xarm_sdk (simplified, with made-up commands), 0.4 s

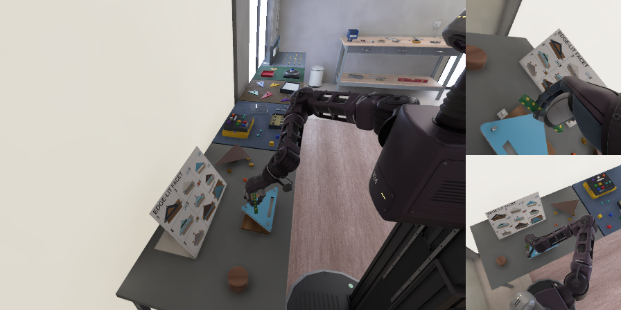R 420 -97 883, 1 -1 -100, 98 18 1, 6, tips 14 28 104, 21 46 105, 6 46 105, -8 36 47, -18 36 43. Base. Camera 377 469 1501, 16 -79 -59, -98 -18 -3
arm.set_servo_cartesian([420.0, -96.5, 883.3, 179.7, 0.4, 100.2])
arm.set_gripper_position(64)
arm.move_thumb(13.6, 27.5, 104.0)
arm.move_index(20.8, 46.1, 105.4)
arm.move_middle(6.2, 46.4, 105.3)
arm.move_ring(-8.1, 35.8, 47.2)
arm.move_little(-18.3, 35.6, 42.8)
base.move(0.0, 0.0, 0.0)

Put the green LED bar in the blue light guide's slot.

arm.set_servo_cartesian([422.9, -99.8, 881.7, 179.8, 0.2, 100.2])
arm.set_gripper_position(0)
arm.move_thumb(16.1, 48.9, 95.4)
arm.move_index(17.6, 34.8, 100.5)
arm.move_middle(4.3, 35.8, 100.1)
arm.move_ring(-8.2, 36.0, 47.2)
arm.move_little(-18.1, 35.6, 42.7)
base.move(-15.5, 45.2, -10.6)
